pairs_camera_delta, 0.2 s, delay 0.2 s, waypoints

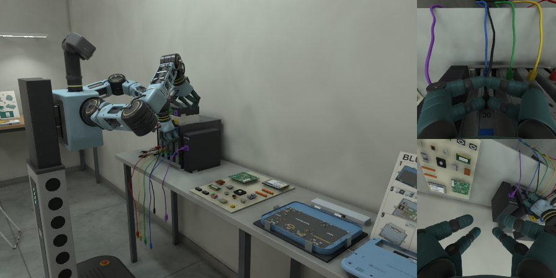R -79 -134 1386, 29 71 64, -85 -12 51, 36, tips 19 -26 111, 19 26 111, -19 18 131, -19 -19 131. L -198 30 1691, 17 92 36, -61 -19 77, 0, tips 19 4 107, 19 -7 109, -19 -9 108, -19 9 108. Base. Camera 1324, -1 -97 -24

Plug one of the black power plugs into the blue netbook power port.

R: position x=+4 y=+1 z=+3 rotation rx=+0.0 ry=-0.1 rz=+0.3 grip=+1 thumb thumb_x=+0 thumb_y=+0 thumb_z=+0 index index_x=+0 index_y=+0 index_z=+0 middle middle_x=+0 middle_y=+0 middle_z=+0 ring ring_x=+0 ring_y=+0 ring_z=+0 | L: position x=+0 y=+0 z=+1 rotation rx=-0.7 ry=-0.8 rz=+0.1 grip=+1 thumb thumb_x=+0 thumb_y=-5 thumb_z=-7 index index_x=+0 index_y=+12 index_z=-15 middle middle_x=+0 middle_y=+12 middle_z=-12 ring ring_x=+0 ring_y=-12 ring_z=-13 | base forward=+0 left=+0 turn_left=+0.0
